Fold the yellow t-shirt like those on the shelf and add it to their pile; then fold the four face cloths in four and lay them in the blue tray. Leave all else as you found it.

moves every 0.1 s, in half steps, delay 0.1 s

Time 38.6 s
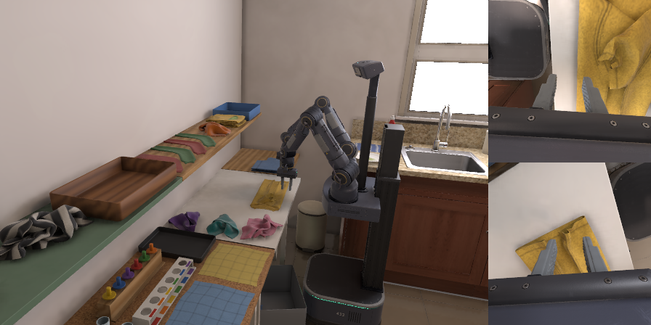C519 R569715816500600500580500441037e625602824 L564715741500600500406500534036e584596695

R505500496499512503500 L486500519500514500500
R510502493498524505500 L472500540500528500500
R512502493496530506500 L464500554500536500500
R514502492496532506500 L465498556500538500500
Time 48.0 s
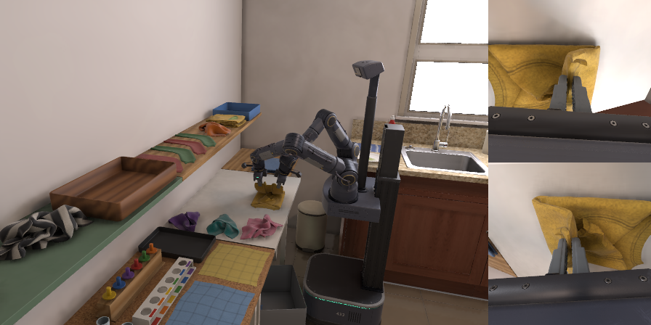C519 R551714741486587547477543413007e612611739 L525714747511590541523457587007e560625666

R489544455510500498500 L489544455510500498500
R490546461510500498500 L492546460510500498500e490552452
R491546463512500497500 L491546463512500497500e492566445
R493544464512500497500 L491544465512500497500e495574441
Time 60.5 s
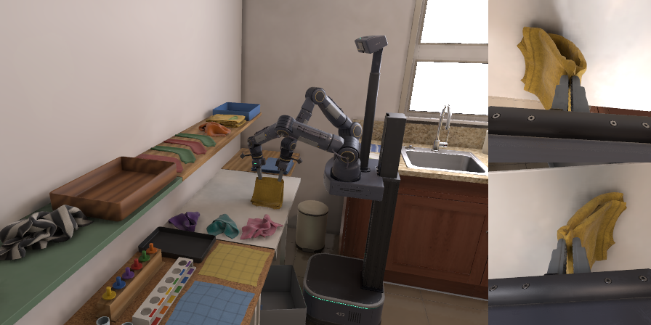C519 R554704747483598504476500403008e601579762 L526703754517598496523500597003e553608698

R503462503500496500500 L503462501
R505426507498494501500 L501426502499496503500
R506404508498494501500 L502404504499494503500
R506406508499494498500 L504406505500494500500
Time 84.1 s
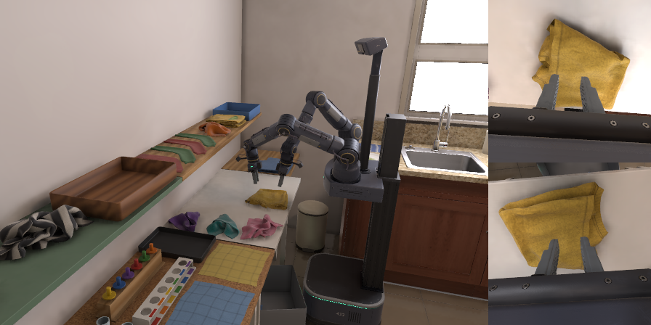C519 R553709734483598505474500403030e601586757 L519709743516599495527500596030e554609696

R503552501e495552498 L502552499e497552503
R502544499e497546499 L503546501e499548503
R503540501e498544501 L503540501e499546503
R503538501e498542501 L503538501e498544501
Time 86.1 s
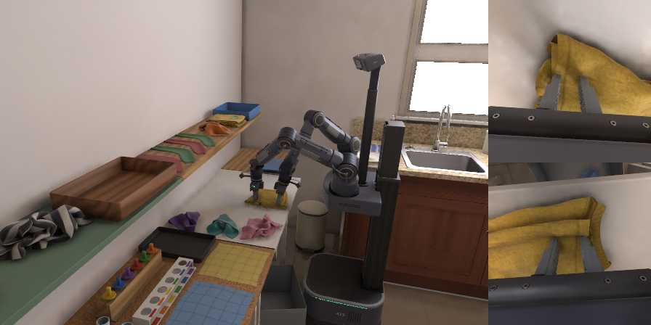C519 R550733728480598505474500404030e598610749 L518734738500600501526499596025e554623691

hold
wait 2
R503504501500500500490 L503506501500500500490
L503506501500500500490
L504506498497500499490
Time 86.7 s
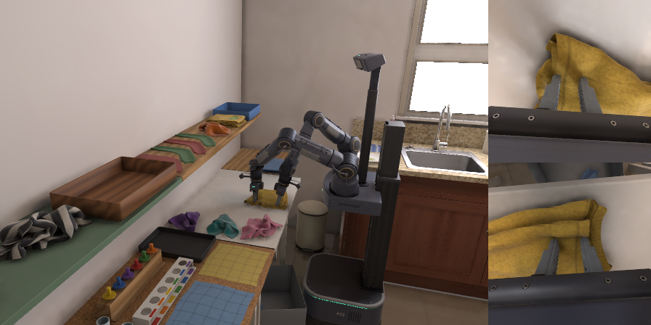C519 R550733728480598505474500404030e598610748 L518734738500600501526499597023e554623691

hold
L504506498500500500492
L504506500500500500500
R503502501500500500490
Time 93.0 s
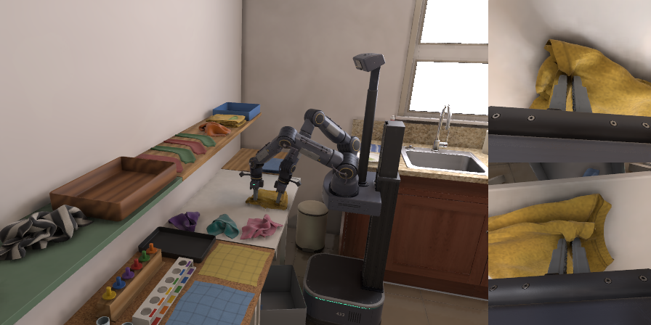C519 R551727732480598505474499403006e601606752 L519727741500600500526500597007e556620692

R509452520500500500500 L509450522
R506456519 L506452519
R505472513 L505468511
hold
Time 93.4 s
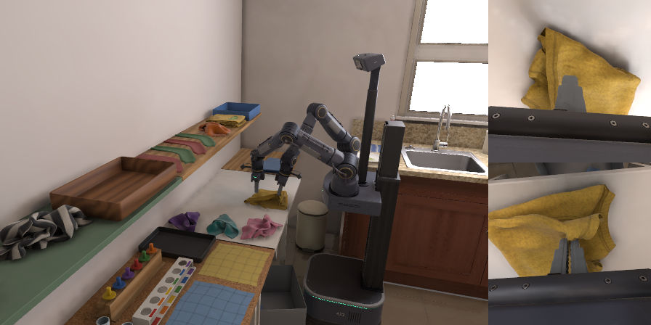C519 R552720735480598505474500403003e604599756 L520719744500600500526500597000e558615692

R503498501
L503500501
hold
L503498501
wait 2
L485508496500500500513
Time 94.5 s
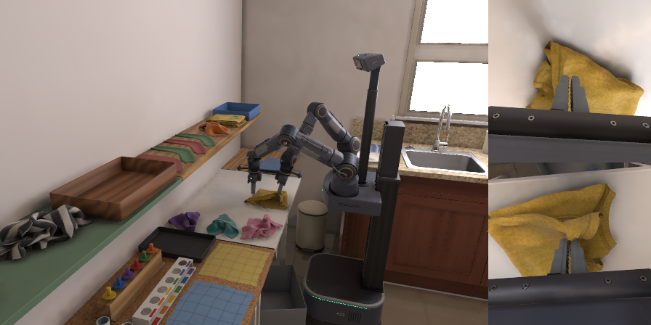C519 R552720735480598505474500403003e604599757 L512724742500600500526500597025e555621692

L466522491
L478524494
L493526499
L503526501
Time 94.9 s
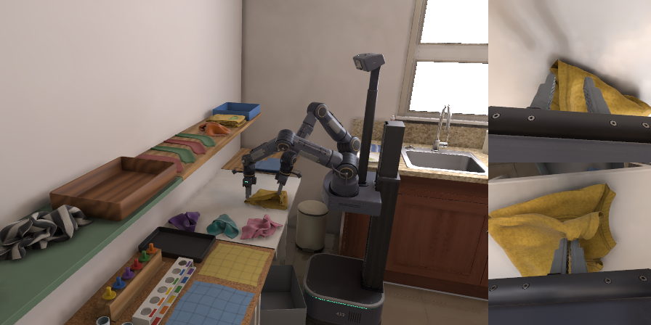C519 R552720735480598505474500403003e604599757 L508729741501600500526500597040e553627693

L503524501
L502522499
L502518499
L500514500
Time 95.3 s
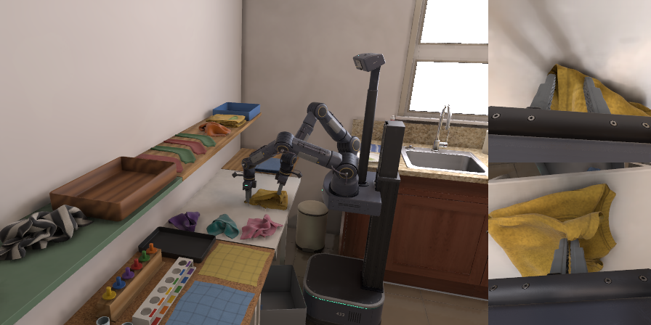C519 R552720735480598505474500403003e604599757 L508734741500600500526500597040e552629694

L501510502
L503508501
hold
hold
hold
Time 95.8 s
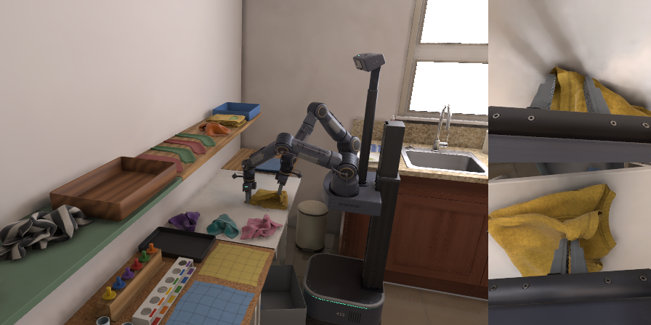C519 R552720735480598505474500403003e604599756 L508735741500600501526499597040e552630694

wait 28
L502502499498500501490
hold
hold
hold
hold
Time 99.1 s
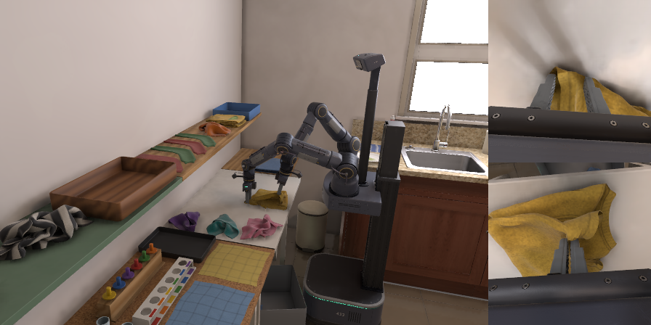C519 R552720735480598505474500403003e604599757 L508735741500600500526500597031e552630694

hold
hold
hold
L504504500500500500490
hold
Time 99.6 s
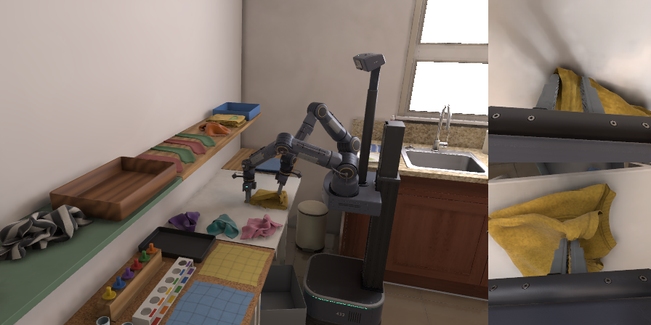C519 R552720735480598505474500403003e604599757 L508735741500600500526500597021e552630694

L504502498500500500497
hold
L502504499498500501491
hold
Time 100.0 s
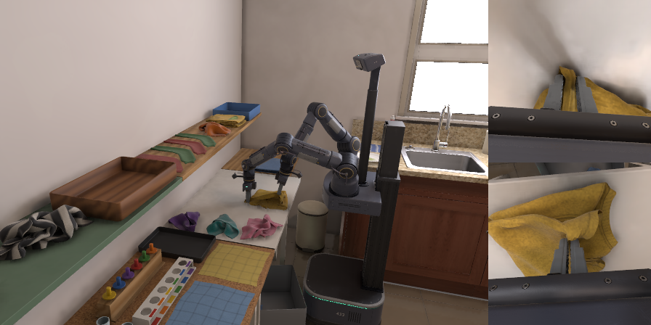C519 R552720735480598505474500403003e604599757 L508735741500600500526500597009e552630694

hold
hold
L504502498500500500495
L504502498500500500495
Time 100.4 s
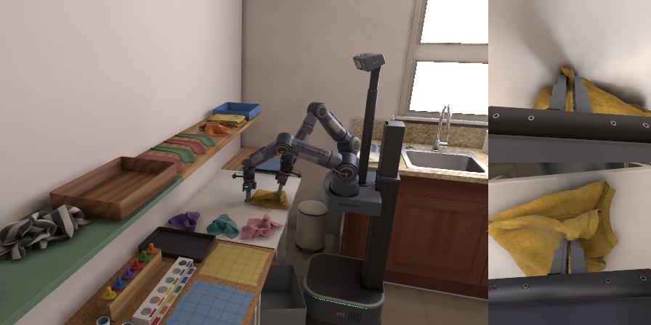C519 R552720735480598505474500403003e604599757 L508735741500600500526500597004e552630694

hold
R503498501
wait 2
R503498501 L506486504
R503496503 L508470509
R504494505 L510458513
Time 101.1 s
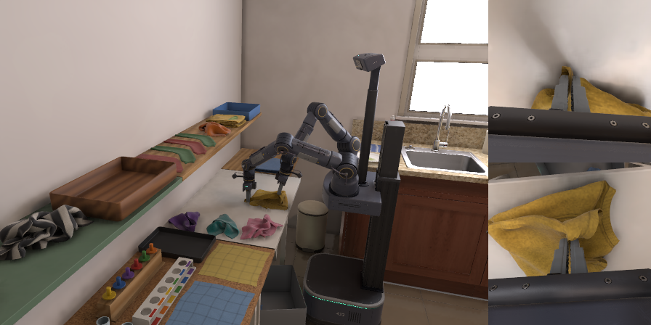C519 R552720735480598505474500403003e604599757 L508733741500600500526500597004e553628694

R504494509 L511456515
R506492519 L513458525
R512490532 L516460539
R515488539 L520462546
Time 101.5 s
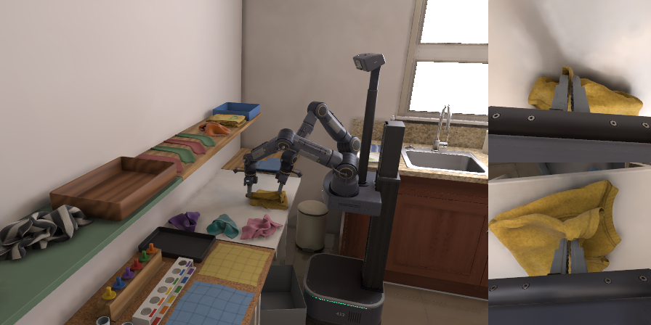C519 R553718738480598505474500403003e605597759 L510724746500600500526500597004e555624696

R515488539 L520462548
R515488539 L520462546
R514488538 L519464544
R510492524 L513476529
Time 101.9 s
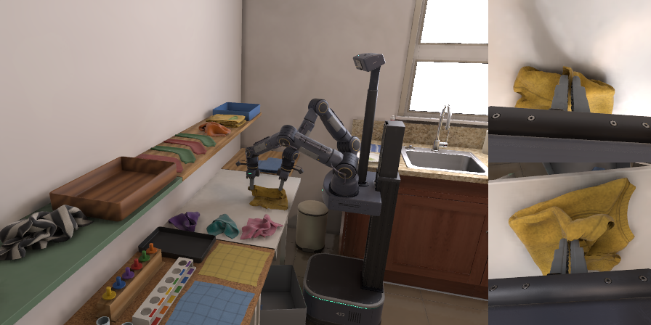C519 R556716746480598505474500403003e607594764 L514717756500600500526500597004e557621701

hold
R503500501
hold
hold
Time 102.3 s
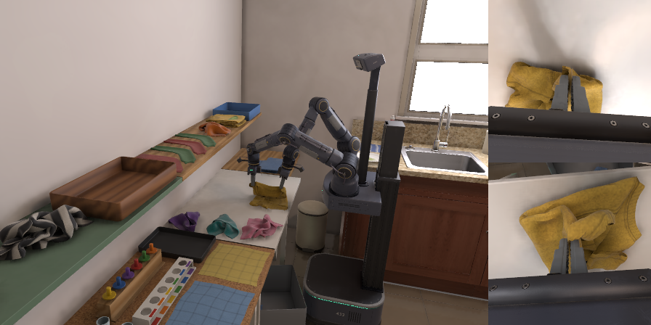C519 R556715748480598505474500403003e607593765 L515716757500600500526500597004e557620702

hold
R511486537 L510488535502500499500
R519474575 L521478569506500498500
R525468598 L527472593506502499500
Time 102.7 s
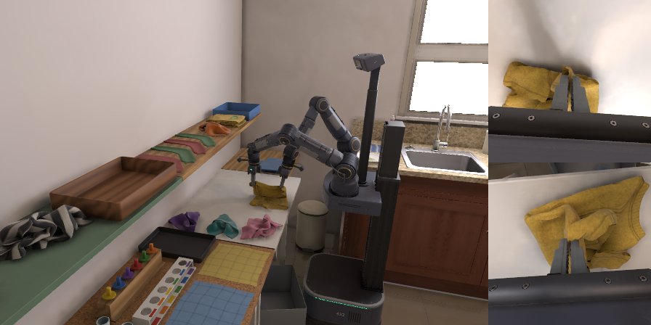C519 R558712757480598505474499403003e610590770 L517713766501600502526498597004e558621706

R526472596 L525478589508502499500
R524490587 L524494581508500499500
R522512571 L522514567508500499500
R519524566 L520522563508500499500
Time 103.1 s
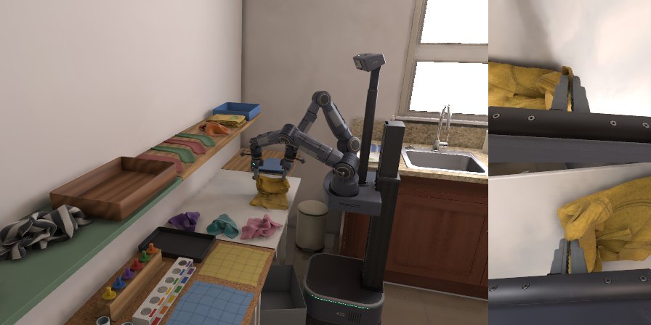C519 R562711772480598505474499403003e613587782 L521712780502600507526493596004e560625715

R519522566 L518522562510500498500
R522522567 L520522561510500498500
R522524567 L520526561508500499500
R522534562 L521532559508500499500
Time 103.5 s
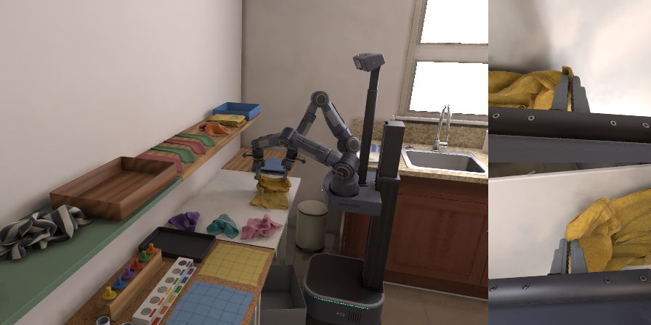C519 R566716786480598505474499403003e612588789 L525717793503599513526487596004e560631722

R524542557 L524540557510500498500
R527546554 L524544555512500497500
R526546552 L524542555509500496500
R523536544 L521532545
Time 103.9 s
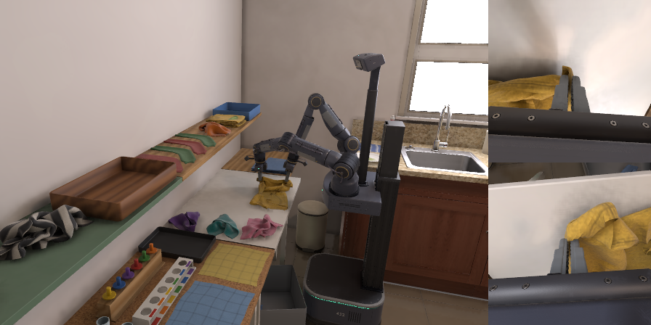C519 R571725797480598505474499403003e607593794 L529726805506598519526480595004e562641730

R522526536 L519524535503500501500
R521518528 L519516529
R520518526502500499512 L517516525500500500511
R512512517 L512510517
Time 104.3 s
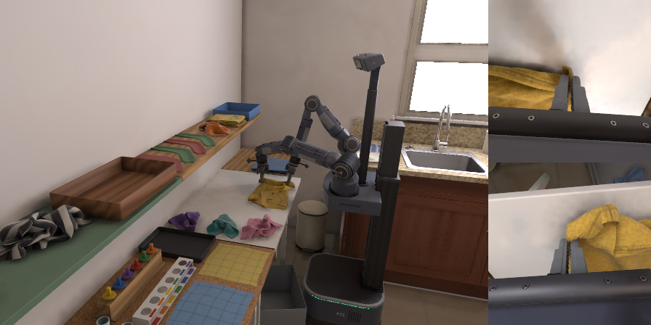C519 R575730804480598505474500403003e604596797 L533731812505598520526480595004e565646735

R504504505
hold
hold
hold
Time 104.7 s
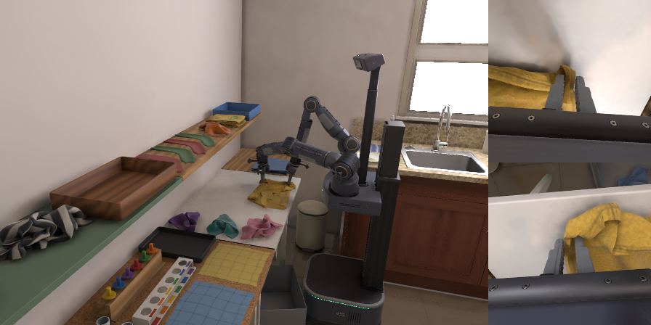C519 R576731805480598506474500403015e603597797 L533731813506598519526480595015e566647736

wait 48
L503498497
R503498497
L500498496
hold
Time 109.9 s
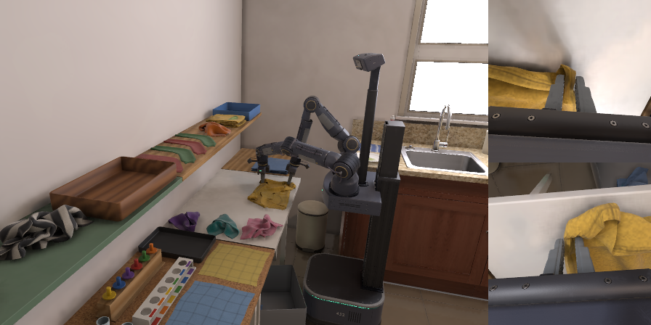C519 R576731805480598505474500403015e603597797 L533731812506598519526480595015e565647736

hold
hold
R502500499501500502515 L502498499502500499515
hold
R501500497
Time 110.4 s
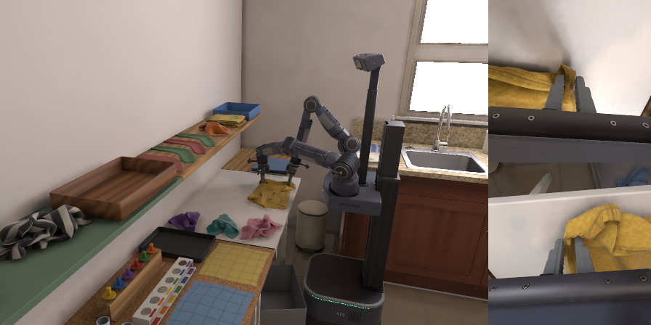C519 R576731805480598506474500403015e603597796 L533731812506598520525479594015e565647736

hold
hold
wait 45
R503498507 L504498505503500501500
R507500521 L511498515506500499500
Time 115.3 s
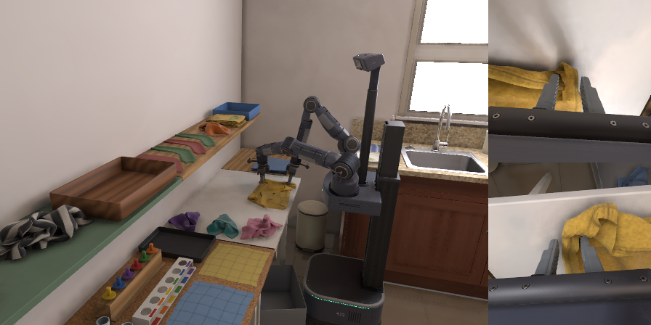C519 R576731805480598506474500403030e603597796 L533731812506598520525479594030e565647736

R512502532 L515498526510500498500
R513502536 L517500530512500497500
R517480530499494498500 L514480512506494498500
R522444517498480496500 L514446481495480498500
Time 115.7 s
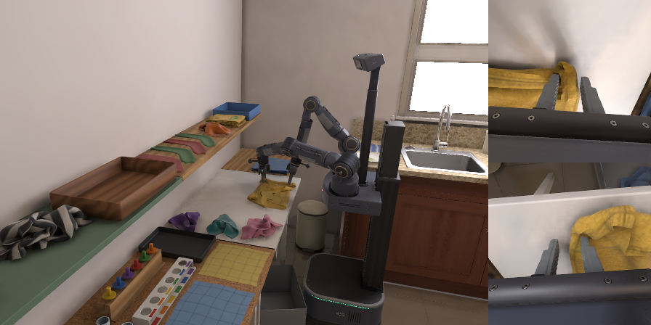C519 R578731812480598505475500403030e606597805 L536731817508596526524473593030e566647736

R529416507498470496500 L512414458486470497500
R532406504500466496500 L513406449481466497500
R525426502500472496500 L511428459486474497500
R513462499 L506462478492486497500
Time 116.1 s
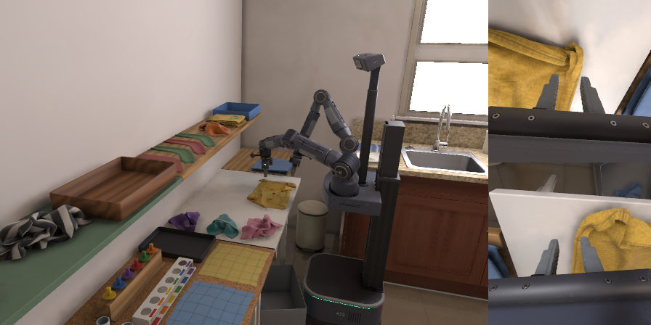C519 R583715814482598501494500400030e631587818 L538716810504598519505481598030e567630732

hold
R500500496500500500500 L499500498
hold
L501496493500498500500
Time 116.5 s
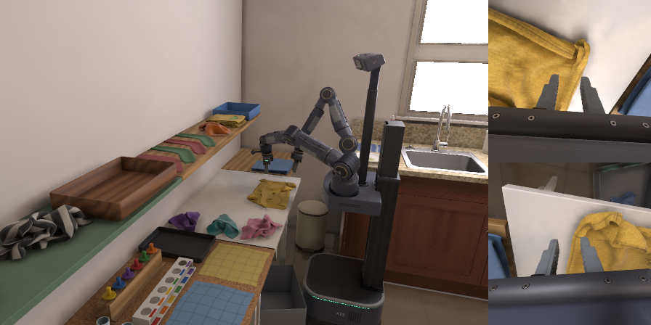C519 R584713814482598500498500400030e632586819 L538713809505598517501483599030e567629732

L492494460499486498500
L481490425498474496503
L476486404498468494500
L477486401498466494500
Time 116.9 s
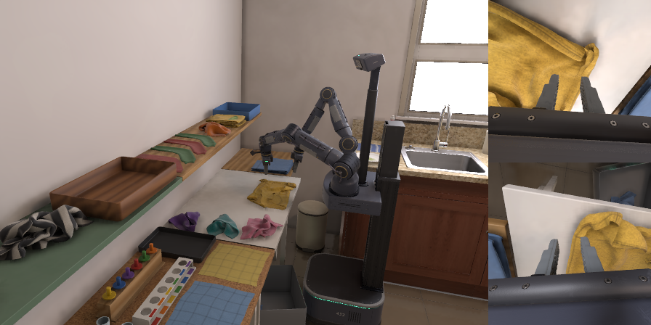C519 R584713813482598500498500400030e632586819 L536712799505599516489484598030e564622722

L477488401497464493500
L477488405497466493500
L476488404497466493500
L478488403498466494500
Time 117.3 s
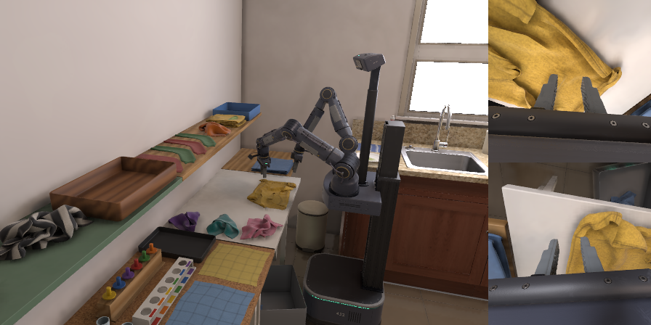C519 R584713813482598500498500400030e632587819 L530710777505599516462487592033e562614709

L477488401497464493500
L476486404497464493503
R500500500 L478488407497466493500
L477488405498466494504
